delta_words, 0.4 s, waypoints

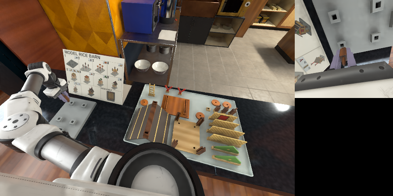R -505 566 436, -1 100 0, -22 0 -97, 17. Base. Head 8 52. Camera 649, 0 79 61, 100 0 0

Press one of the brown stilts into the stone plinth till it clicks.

R right 6 down 8 away 4 tipright 1 close 17 B500500500
